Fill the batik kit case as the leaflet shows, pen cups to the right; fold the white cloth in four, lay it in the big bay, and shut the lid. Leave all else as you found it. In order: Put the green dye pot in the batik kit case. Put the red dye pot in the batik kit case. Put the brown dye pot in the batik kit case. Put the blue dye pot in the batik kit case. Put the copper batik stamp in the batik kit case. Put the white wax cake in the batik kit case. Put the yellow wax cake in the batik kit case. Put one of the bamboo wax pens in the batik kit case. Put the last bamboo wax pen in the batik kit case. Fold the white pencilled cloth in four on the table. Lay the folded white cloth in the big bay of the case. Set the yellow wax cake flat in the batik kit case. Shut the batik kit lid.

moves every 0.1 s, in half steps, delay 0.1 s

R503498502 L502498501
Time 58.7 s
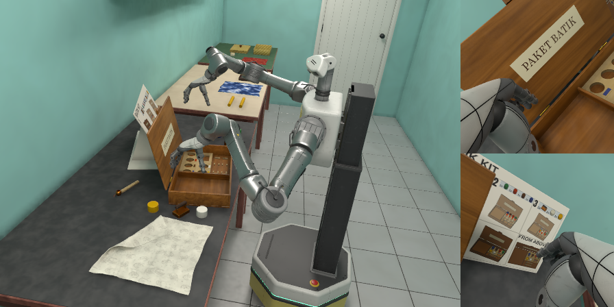C527 R465661692500600500404500529104t509490633i525612635m507613635r489613631e540635752 L470683562500600500596500471104t509510633i525388635m507387635r489387631e545681501

R503496502 L502496501
R503492500e497494498 L504490501e497492500
R503484500e497486498 L504482501e499484502
R504476501e498480499 L503474502e499478502
R503468502e498474499 L502468501e498470503
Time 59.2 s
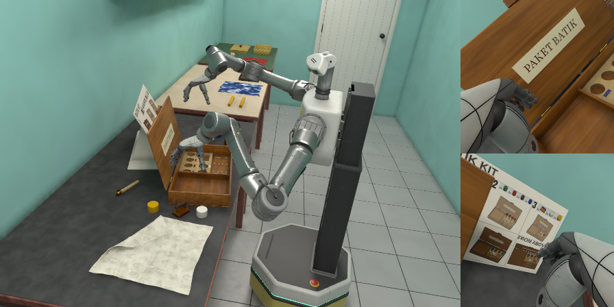C527 R465659692500600500404500529104t509490633i525612635m507613635r489613631e540633752 L470680562500600500596500471104t509510633i525388635m507387635r489387631e545679501

R503462502e498466499 L502462501e497464500
R502456501e500460497 L503456500e497458500
R502450501e498456496 L504448501e494454501
R504448501e498456496 L503448502e493454502
R504452501e497458498 L503452502e496456502
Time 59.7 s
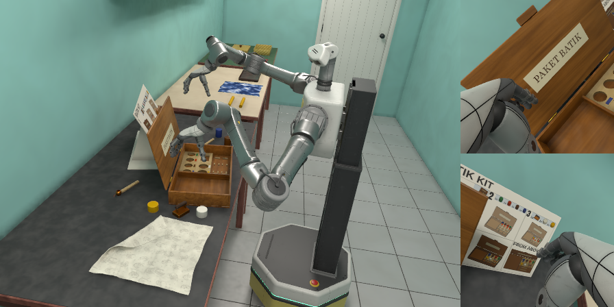C527 R465647692500600500404500529104t509490633i525612635m507613635r489613631e540622752 L470669562500600500596500471104t509510633i525388635m507387635r489387631e544668501

R502454501e498458499 L503454500e497458500
R502460501e498462499 L503458500e499462502
R503458502e498462499 L502456501e496460502
R503458502e498462499 L503458502e497460500
R503460502e498464499 L504460501e499462502
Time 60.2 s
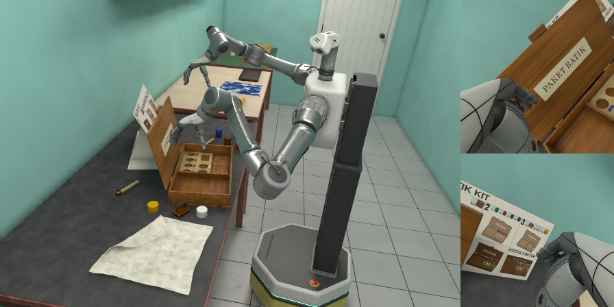C527 R465636692500600500404500529104t509490633i525612635m507613635r489613631e540611752 L470657562500600500596500471104t509510633i525388635m507387635r489387631e544657501

R504458501e497462498 L504458501e499460502
R503454500e497458498 L502454501e496456502
R503454500e498458496 L502454501e496456502
R503456502e498460499 L503456502e497458500
R503460502e498462499 L503458502e499460502
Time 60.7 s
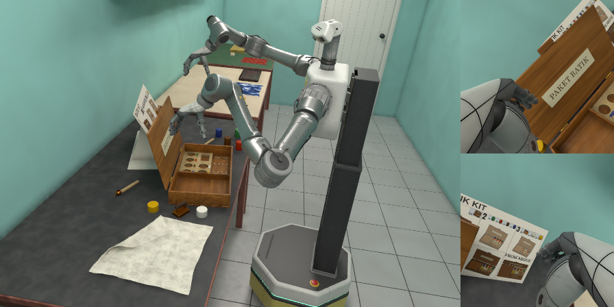C527 R465623692500600500404500529104t509490633i525612635m507613635r489613631e540597752 L470644562500600500596500471104t509510633i525388635m507387635r489387631e544643501

R503456502e498460499 L504456501e496458502
R504456501e497462498 L504456501e496460502
R504458501e497462498 L503458500e496460502
R502460501e497462498 L502458501e496460502
R502458501e497462498 L503456502e496460502
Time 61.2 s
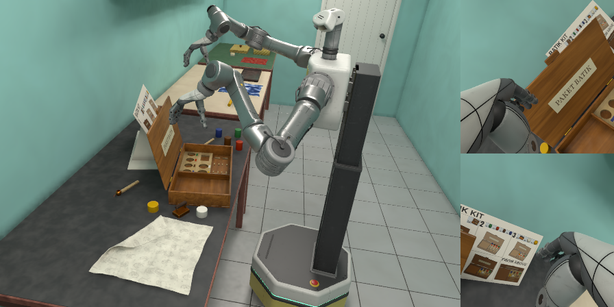C527 R465613692500600500404500529104t509490633i525612635m507613635r489613631e540588752 L470634562500600500596500471104t509510633i525388635m507387635r489387631e544634501

R503458502e498462499 L503458502e499460502
R504458501e498460499 L504458501e499458502
R504456501e498460499 L504456501e497458500
R504456501e497460498 L504454501e496458502
R503456502e498460499 L502456501e496458502
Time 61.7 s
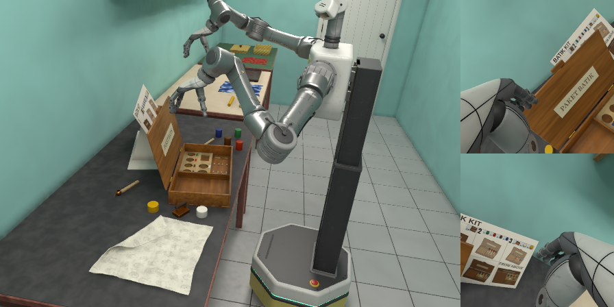C527 R465602692500600500404500529104t509490633i525612635m507613635r489613631e540577752 L470623562500600500596500471104t509510633i525388635m507387635r489387631e544623501

R503456502e498460499 L502454501e496456502
R503456502e497460498 L503454502e496458502
R503456502e497460498 L504456501e496458502
R504458501e497462498 L504458501e497460500
R504458501e497462498 L504458501e496460502
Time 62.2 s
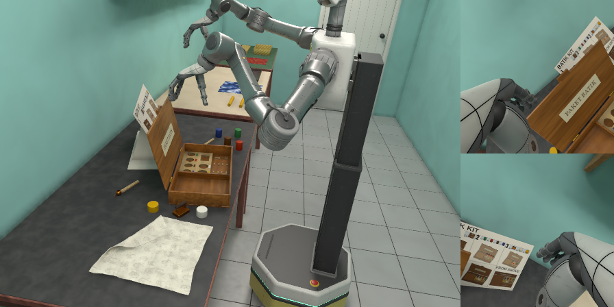C527 R465590692500600500404500529104t509490633i525612635m507613635r489613631e540565752 L470611562500600500596500471104t509510633i525388635m507387635r489387631e544611501

R503458502e497460498 L503456502e496460502
R503458502e498462499 L503458502e496460502
R503462502e497466498 L503462502e499464502
R504470501e498468499 L504468501e500466503
R504478501e498476499 L504476501e500474503
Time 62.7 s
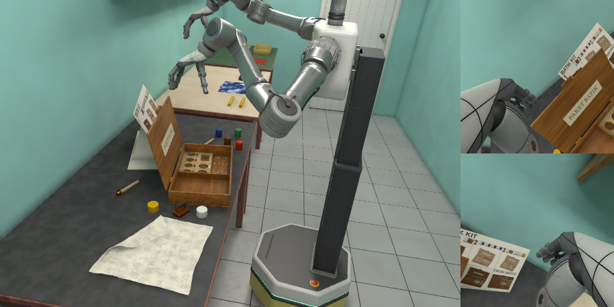C527 R465580692500600500404500529104t509490633i525612635m507613635r489613631e540554752 L470601562500600500596500471104t509510633i525388635m507387635r489387631e544600501

R503484502e498486499 L503484502e499488502
Le497494500
L502494501
hold
R504496501
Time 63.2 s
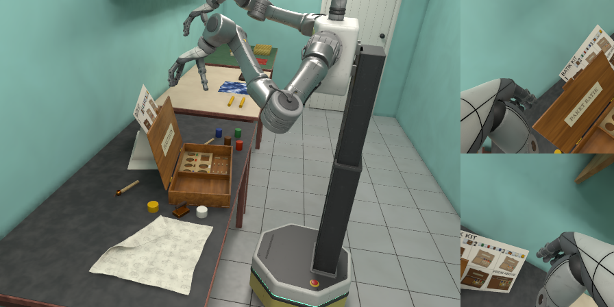C527 R465577692500600500404500529104t509490633i525612635m507613635r489613631e541550752 L470599562500600500596500471104t509510633i525388635m507387635r489387631e545597501

hold
hold
B501501504
B503504513
B505507524
B506510535
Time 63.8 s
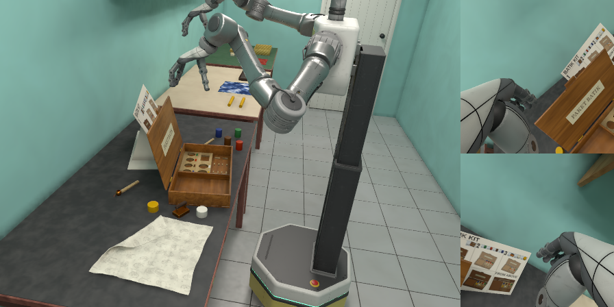C527 R463577688500600500404500526104t509490633i525612635m507613635r489613631e538550750 L471598558500600500596500474104t509510633i525388635m507387635r489387631e546596499

B508512545
B510515553
B511518561
B512520568
B513521573
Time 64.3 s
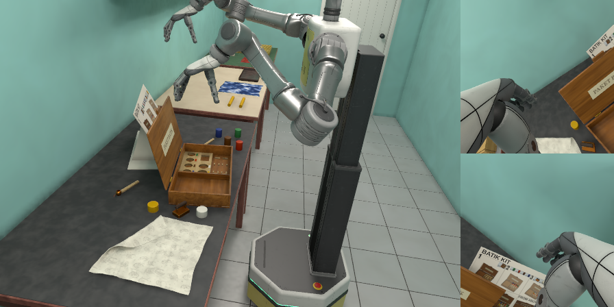C527 R448577648500600500400500507104t509490633i525612635m507613635r489613631e512550727 L481598523500600500600500493104t509510633i525388635m507387635r489387631e565596482

B513521576
B513522578
B514523579
B514522577
B513521574
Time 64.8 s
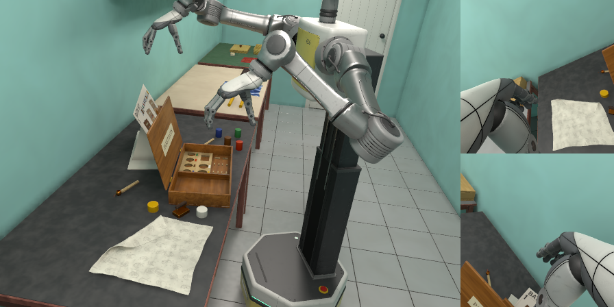C527 R442577587500600500403500478104t509490633i525612635m507613635r489613631e480550681 L510599477500600500598500522104t509510633i525388635m507387635r489387631e602597461

B512520569
B511518563
B510516556
B509513548
B507510538
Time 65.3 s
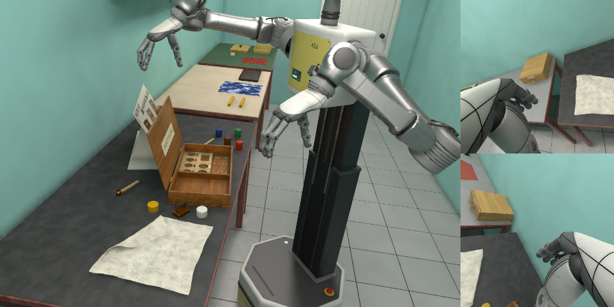C527 R450577536500600501411500455104t509490633i525612635m507613635r489613631e464550636 L543599446500600501589500545104t509510633i525388635m507387635r489387631e637596453

B505508528
B503505517
hold
hold
hold
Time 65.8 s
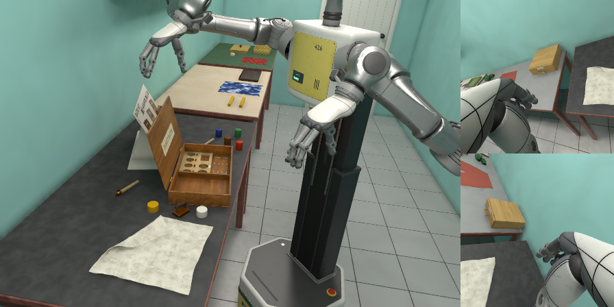C527 R455577522500600501414500449104t509490633i525612635m507613635r489613631e461550619 L554599438500600501586500551104t509510633i525388635m507387635r489387631e650596452

hold
hold
hold
hold
R501498506r499489501
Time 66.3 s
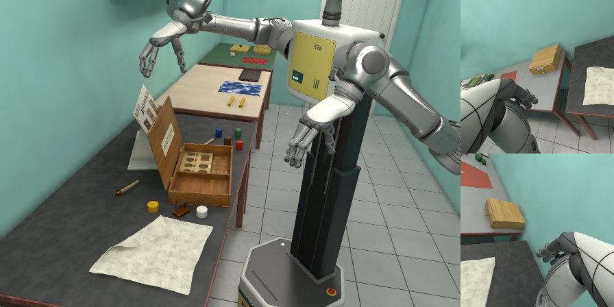C527 R455577522500600500414500449104t509490633i525612635m507613635r489613631e461550618 L554599438500600501586500551104t509510633i525388635m507387635r489387631e650596452

Rr499455493
Ri501500500r500437468
Rr501447444
Rr502476450
hold
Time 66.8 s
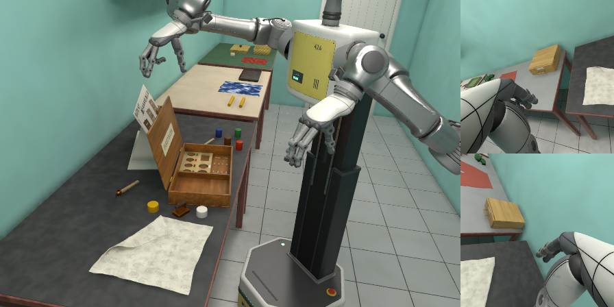C527 R455577522500600500414500449104t509490633i526612635m507613635r489544588e461550619 L554598438500600500586500551104t509510633i525388635m507387635r489387631e650596452

Rr500500492
Rr500500498
R501502508
R498512516499504494500
R497530530498510486500e494512523
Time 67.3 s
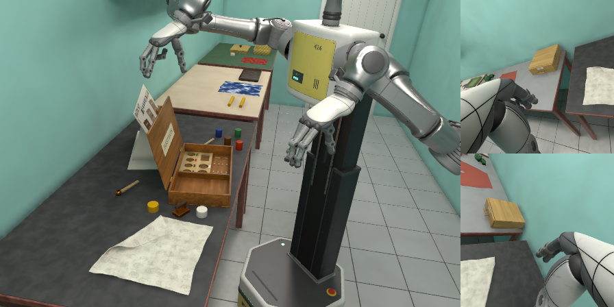C527 R455578523501600500414501449104t509490633i526612635m507613635r489543572e461550619 L554598438500600500586500551104t509510633i525388635m507387635r489387631e650596452

R496552548497516478500e491516544
R498572567497524468500e490524565
R502588588498534458500e491532577
R509600606498542448500e495534598
R518608623500552439500e501538612
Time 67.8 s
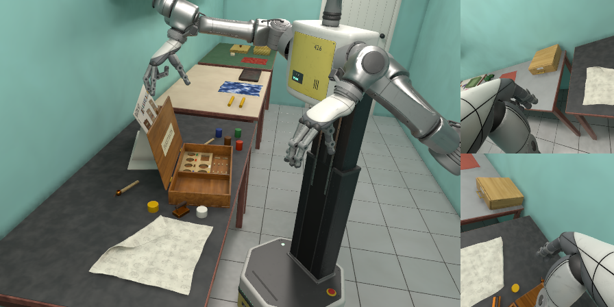C527 R456600542534594493409531473104t509490633i526612635m507613635r489543572e459558640 L553599438500600500586500551104t509510633i525388635m507387635r489387631e650597452

R531610639504566432500e511534625 Le500496500
R547606651509578426500e522530634
R557596658514590420500e536524642
R563582660521600418500e550510643
R567568659528610415500e564498639 Le492498497
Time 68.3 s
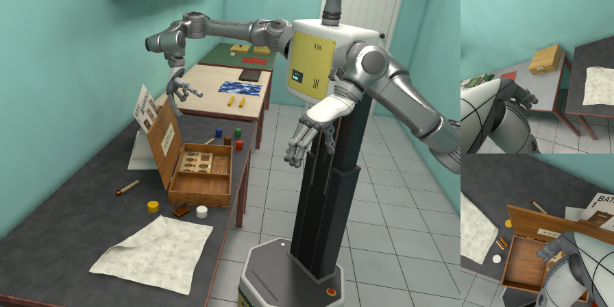C527 R471625580569558456456582537104t509490633i526612635m507613635r489543572e467564678 L554598439500600500586500551104t509510633i525388635m507387635r489387631e650596452

R569552653536616414500e576482630 Le494500498
R564540646544620415500e583468618
R557528638548622416500
R549520632551622418500
R542514624552616421500
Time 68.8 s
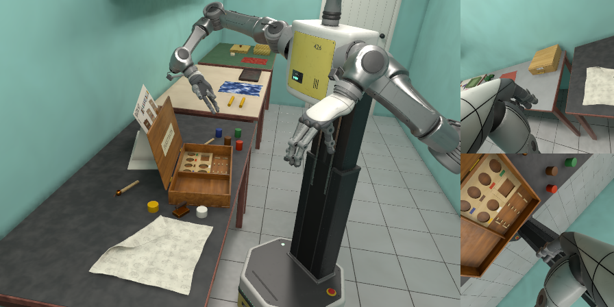C527 R484635614532543415565555552104t509490633i526612635m506613635r489543572e486557705 L553598439500600500586500551104t509510633i525388635m507387635r489387631e650596452

R537510618551610425500
R532508609549602431500
R528504601544592438500
R525500588536580447500
R522498576530568458500
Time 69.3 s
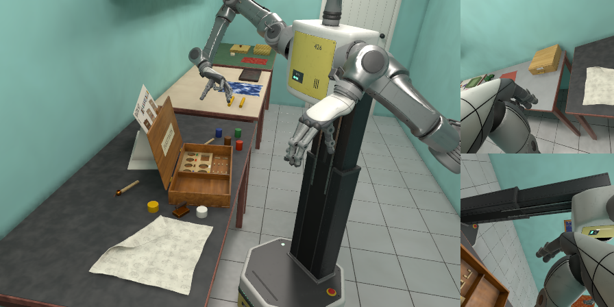C527 R491638644490574434595488472104t509490633i526612635m506613635r489543572e509539719 L554598439500600500586500551104t509510633i525388635m507387635r489387631e650596452

R520498559523552467500
R514498541516536477500
R507498523510520487500
hold
R503500502
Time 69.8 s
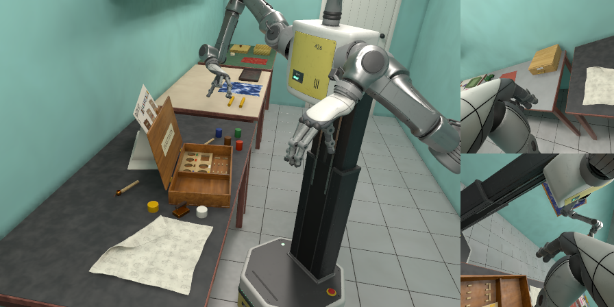C527 R494639657487587452574475437104t509490633i526612635m506613635r489543572e518528719 L553598439500600500586500551104t509510633i525388635m507387635r489387631e650596452

hold
hold
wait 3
R504496501
hold
hold
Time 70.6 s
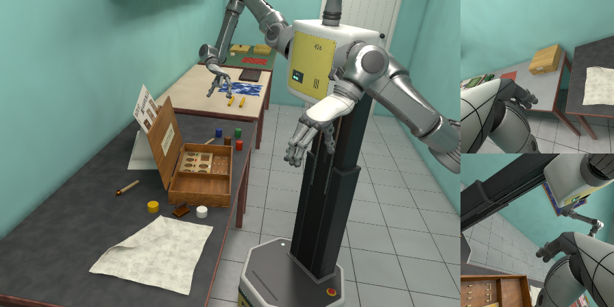C527 R494639657487587452574476437104t509490633i526612635m506613635r489543572e518528719 L553598439500600500586500551104t509510633i525388635m507387635r489387631e650596452

hold
R505506509t501505501i500496501m500496500
R510516520502498501500t501509501i500493501m500493500
R516532535506496502500t502511500i500490500m500490500
R523546551510494503500t502510500i500490500m500490500
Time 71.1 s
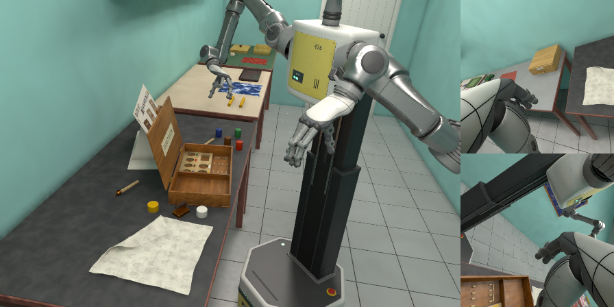C527 R496641660488587452575477438094t510497634i526606636m506607635r489543572e518528719 L553598439500600500586500551104t509510633i525388635m507387635r489387631e650596452

R530556562510492503500t502509500i500491499m500489500
R533562569510492503500t502510500i500491500m500489500
R533564571512492504500t502511500i500490500m500489500
R534564570513492505500t501504500i500495500m500495500
R537562570513492505500t501503500i500496500m500495500
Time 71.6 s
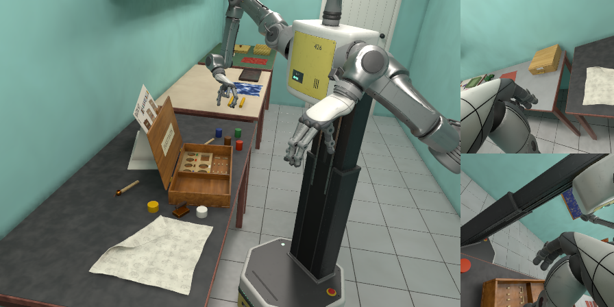C527 R503658678488591460580485441062t512513634i526590636m506590635r489543572e514534720 L553598439500600500586500551104t509510633i525388635m507387635r489387631e650596452

R539562571515492507500i500499500m500499500r500500499
R539558574516490505500t501512499i499494500m500494499r500501497
R541554575516490505500t500501500i500498500m500498500r501500500
R542550576518492506500t500506500i500496500m500496500r501500500
R542546579518492509500t499496501i500501500m500501501r500500501
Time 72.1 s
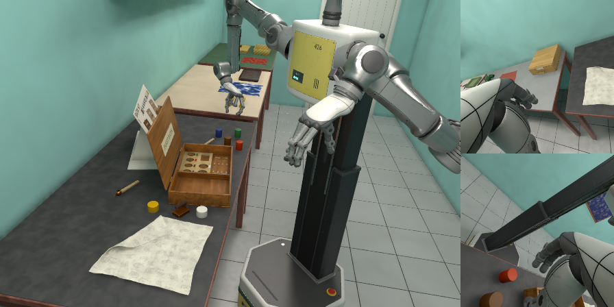C527 R514676700485595472585498448051t513518634i525585636m506585635r490543571e511543721 L553598439500600500586500551104t509510633i525388635m507387635r489387631e650596452

R547540580518492509500
R545538578518492506500t499496500i500501500
R537546567516494505500
R526552551512496504500
R516542528508498503500e489540501
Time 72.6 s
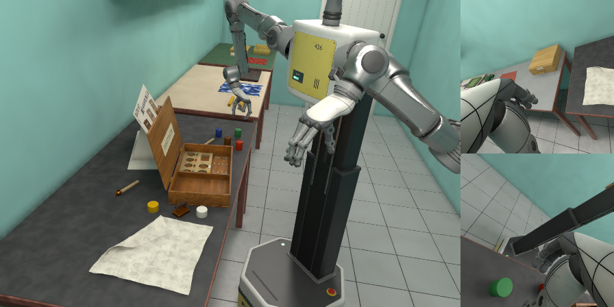C527 R524689720480597484588510454055t513515634i525586636m506586636r489544571e510552723 L554598439500600500586500551104t509510633i525388635m507387635r489387631e649596452

R505528509
R500514500
hold
hold
hold
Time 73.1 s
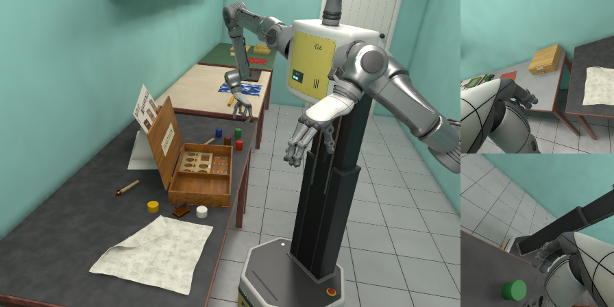C527 R525693721480597486588512454055t513515634i525586636m506586636r489544571e509556723 L553598439500600500586500551104t509510633i525388635m507387635r489387631e649596452

R500506500
R498516499
R497532498
R495544496
R495548496
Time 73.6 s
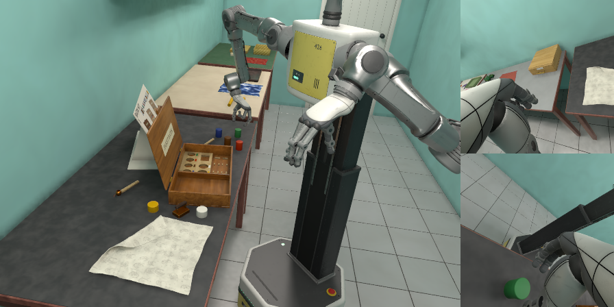C527 R524699721480597485588512454055t513515634i525586636m506586636r489544571e508562723 L553598439500600500586500551104t509510633i525388635m507387635r489387631e649596452

R497546495
R498534496
R500522497
hold
hold
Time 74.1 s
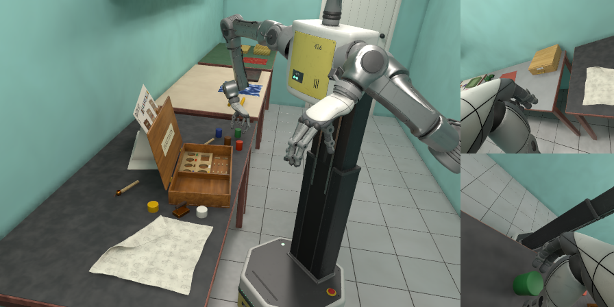C527 R523708720480597485588512454055t513515634i525586636m506586636r489544571e507570723 L553598439500600500586500551104t509510633i525388635m507387635r489387631e649596452

R502498501
hold
Rt500503500i500498500m500498500
Rt501506500i500495500m500494500
Rt501509500i500492500m500491500
Rt502510500i500490500m500489500
Rt502511500i500489500m500489500
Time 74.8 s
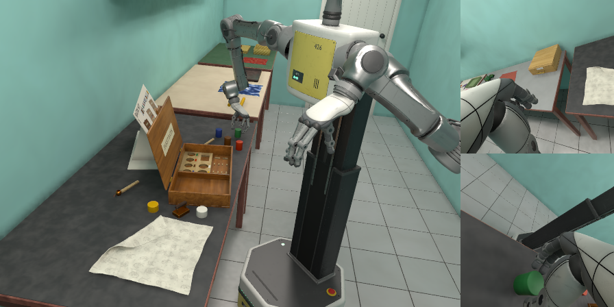C527 R523708720480597486588512454045t514520634i525581636m506580636r489544571e507570723 L553598439500600500586500551104t509510633i525388635m507387635r489387631e649596452

Rt501509500i500494500m500494500
Rt500500499i500499500m500498499
Rt500507498i499497499m500496498r500500499
Rt501514496i499493498m500493497r500500497
Rt501518496i499492498m500492497
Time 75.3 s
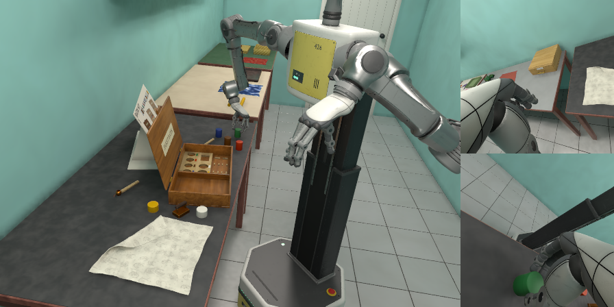C527 R523708720480597486588512454032t514525634i525574636m506573636r489544570e507570723 L553598439500600500586500551104t509510633i525388635m507387635r489387631e649596452

Rt501517496m500492497r500500497
Rt501517496i499491498m500490497r500500497
Rt501517496r500500497
Rt501517496r500500497
Rt501518496m500491497r500501497
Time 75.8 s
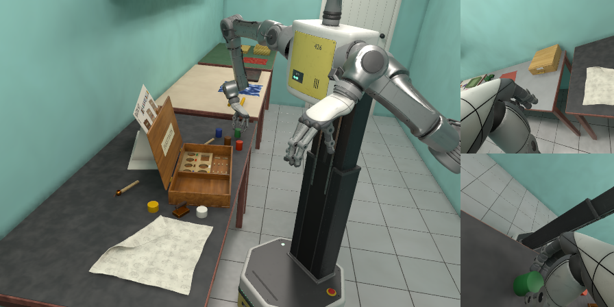C527 R523708720480597486588512454031t515526634i526573636m507573636r489544566e507570723 L553598439500600500586500551104t509510633i525388635m507387635r489387631e649596452

R503496500t501518496r500501497
R503488500t501518496r500501497
R500474500t501517496r500501498
R497450495t501517496
R488434486500502500500t501518496r500502499
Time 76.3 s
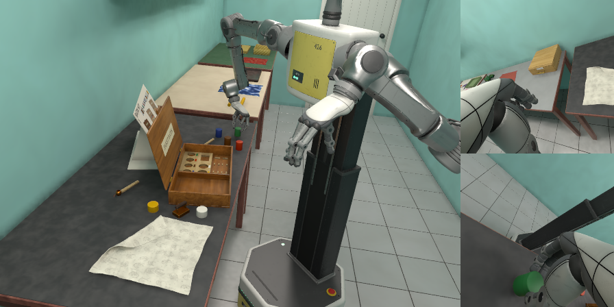C527 R523705720480597486588512454031t515526634i526573636m507573636r489545561e507567723 L553598439500600500586500551104t509510633i525388635m507387635r489387631e649596452

R467438467500506500500t501518496
R445452447500508500500t501518496
R431470436498510499500t501517496
R426482432497512500500t501517496
R429490429497510500500t502518496
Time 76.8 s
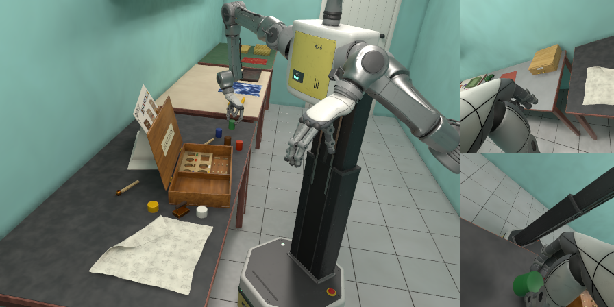C527 R511691709479597488585512449031t515526634i526573636m507573636r489547560e507554721 L554598439500600500586500551104t509510633i525388635m507387635r489387631e649596452

R430492427499508502500t502518496
R432492424499508502500t502518496
R438492421497508500500t502517496e471512482
R442492419497506500500t502517496
R441492416497504500500t502518496
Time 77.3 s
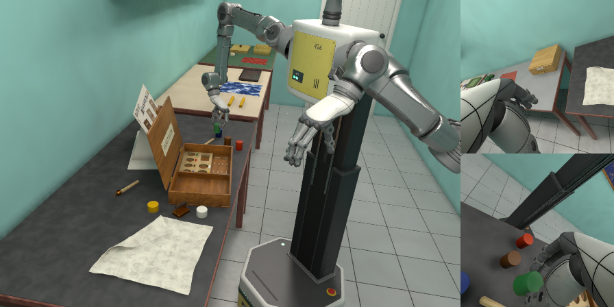C527 R492689689478597488581512442031t515526634i526573636m507573636r489547560e502555718 L553598439500600500586500551104t509510633i525388635m507387635r489387631e650596452

R444492416499504502500t502518496
R445492414499504502500t502518496
R444492416500506500500t502517496
R446496417500506500500t502517496
R447504418500506500500t502518496
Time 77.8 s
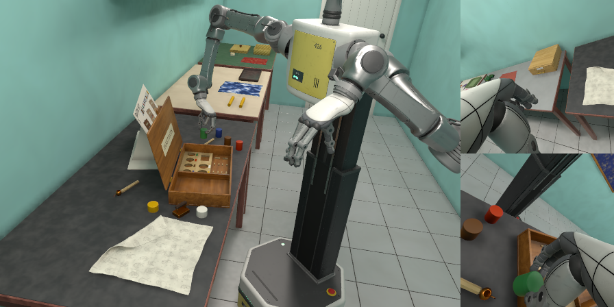C527 R476688666477597489578511439031t515526634i526573636m507573636r489547560e492559712 L553598439500600500586500551104t509510633i525388635m507387635r489387631e650596452

R449514425500506500500t502518496e450530451 Le500500497
R463532446t502518496e457538454
R481544470502502501500t502518496
R495540491t502518496
R500528500t502518496
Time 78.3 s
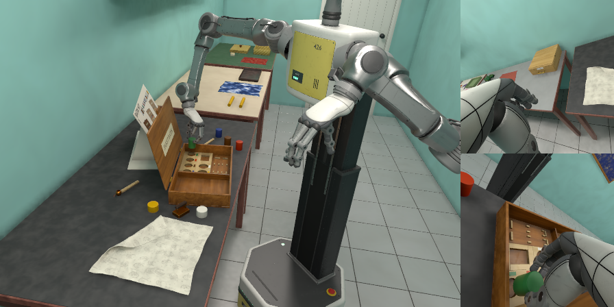C527 R464694649478597491576512436031t515527634i526573636m507573636r489547560e482568701 L553598438500600500586500551104t509510633i525388635m507387635r489387631e650596452

R503514502499500502500t502518495
Rt502518495
Rt502518496
Rt502517496
Rt502517496
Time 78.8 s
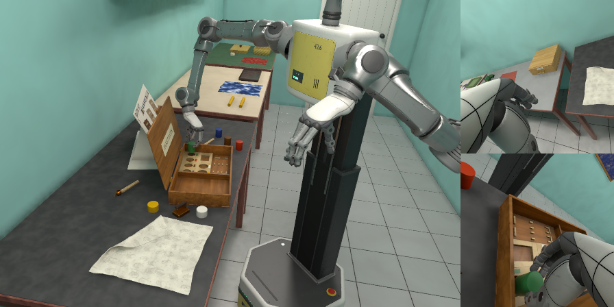C527 R464698648477597491575512435031t515527634i526573636m507573636r489547560e481572700 L553598439500600500586500551104t509510633i525388635m507387635r489387631e650596452

R502502501t502518496
R502508501t502518496
R502512501t502518496
R502512501t502517496
R500510500t502517496
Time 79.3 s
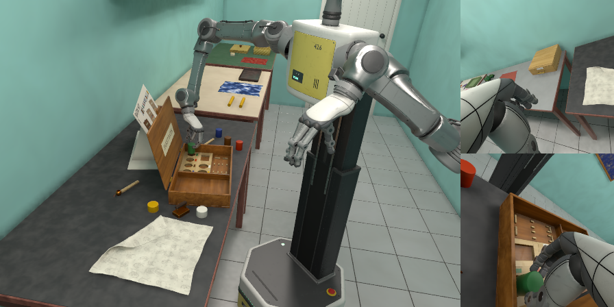C527 R464700649477597491576512435031t515527634i526573636m507573636r489547560e481573700 L553598439500600500586500551104t509510633i525388635m507387635r489387631e650596452

R501510498t502518496
R503512500t502518496
R503512502t502518496
R503514502t502518495
R502512501
